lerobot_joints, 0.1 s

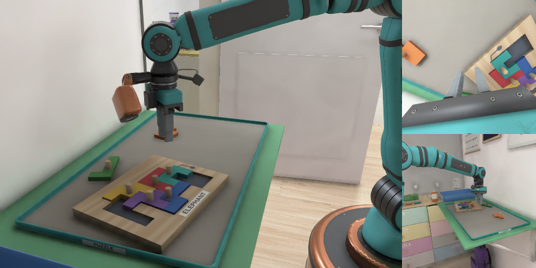R joints -11 10 96 1 74 -24, 737 128 84, 0 1 -100, -56 83 1, 27. Camera 579 888 416, 8 -91 -40, -100 -9 0
{"j1.pos": -10.6, "j2.pos": 9.8, "j3.pos": 96.2, "j4.pos": 0.5, "j5.pos": 73.8, "j6.pos": -24.0, "grip.pos": 24}

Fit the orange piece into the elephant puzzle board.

{"j1.pos": -5.1, "j2.pos": 10.3, "j3.pos": 95.6, "j4.pos": 0.1, "j5.pos": 74.0, "j6.pos": -29.3, "grip.pos": 24}
